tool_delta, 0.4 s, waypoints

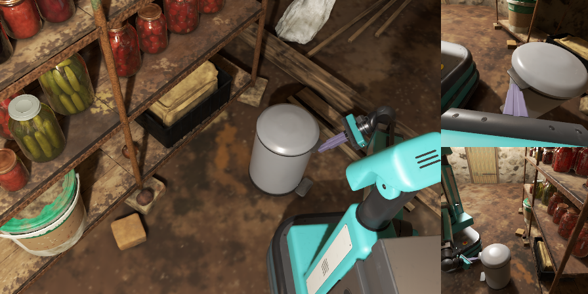R 452 1426 938, -76 63 -16, -20 0 98, 0. Camera 1760, 3 84 55, 100 -4 0

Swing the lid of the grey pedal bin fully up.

R558508464498498501501
